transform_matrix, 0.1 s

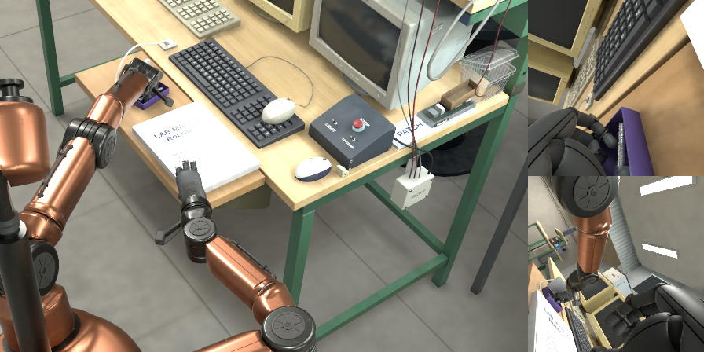R 438 234 128, 41 63 -66, 18 65 74, 24, tips 12 21 105, 18 58 105, 3 58 105, -10 58 102. L 602 666 5, -4 30 -95, -80 -58 -15, 14, tips 14 -21 90, 14 -58 92, 5 -37 62, -8 -34 56. Camera -230 -808 1399, 46 54 -71, 80 -59 8
right matrix: -0.895 0.179 0.408 0.438 0.419 0.650 0.635 0.234 -0.151 0.739 -0.657 0.128; gripper: 0.024; thumb: 0.012 0.021 0.105; index: 0.018 0.058 0.105; middle: 0.003 0.058 0.105; ring: -0.010 0.058 0.102
left matrix: 0.602 -0.798 -0.035 0.602 -0.756 -0.583 0.297 0.666 -0.257 -0.152 -0.954 0.005; gripper: 0.014; thumb: 0.014 -0.021 0.090; index: 0.014 -0.058 0.092; middle: 0.005 -0.037 0.062; ring: -0.008 -0.034 0.056

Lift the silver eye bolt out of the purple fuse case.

right matrix: -0.896 0.180 0.407 0.438 0.419 0.649 0.635 0.235 -0.150 0.739 -0.657 0.128; thumb: 0.013 0.021 0.105; index: 0.018 0.057 0.106; middle: 0.003 0.057 0.105
left matrix: 0.601 -0.799 -0.037 0.601 -0.757 -0.583 0.296 0.666 -0.258 -0.150 -0.954 0.001; gripper: 0.015; thumb: 0.014 -0.021 0.091; index: 0.014 -0.057 0.091; ring: -0.008 -0.034 0.055
